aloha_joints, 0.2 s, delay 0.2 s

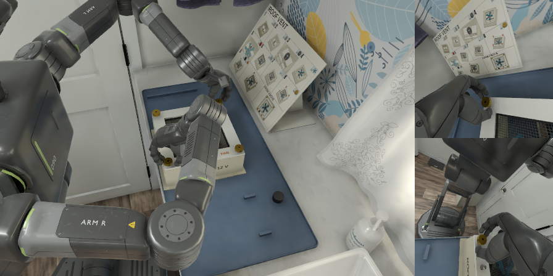R joints 85 11 -86 89 121 -87 -81, 325 47 114, 0 0 -100, -93 38 0, 30, tips 15 24 124, 24 69 126, 7 69 125, -10 40 66, -21 40 59. L joints 113 48 -123 110 62 -78 106, 501 288 114, 0 0 -100, -77 -64 0, 30, tips 15 -24 124, 24 -69 125, 7 -69 126, -10 -40 66, -21 -39 59. Torso joints 347. Base. Camera 354 -525 822, 9 67 -74, 99 -12 2
[1.979, 0.841, -2.145, 1.913, 1.076, -1.356, 1.852, 0.31, 0.015, -0.024, 0.124, 0.024, -0.069, 0.125, 0.007, -0.069, 0.126, -0.010, -0.040, 0.066, -0.021, -0.039, 0.059, 1.480, 0.200, -1.498, 1.545, 2.107, -1.519, -1.416, 0.32, 0.015, 0.024, 0.124, 0.024, 0.069, 0.126, 0.007, 0.069, 0.125, -0.010, 0.040, 0.066, -0.021, 0.040, 0.059, 0.347, 0.000, 0.000, 0.000]

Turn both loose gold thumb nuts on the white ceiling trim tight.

[1.978, 0.841, -2.144, 1.913, 1.076, -1.356, 1.852, 0.21, 0.015, -0.029, 0.124, 0.024, -0.065, 0.125, 0.007, -0.063, 0.126, -0.010, -0.040, 0.066, -0.021, -0.039, 0.059, 1.480, 0.202, -1.498, 1.548, 2.106, -1.518, -1.414, 0.20, 0.015, 0.030, 0.124, 0.024, 0.063, 0.126, 0.007, 0.064, 0.125, -0.010, 0.040, 0.065, -0.021, 0.040, 0.059, 0.347, 0.000, 0.000, 0.000]
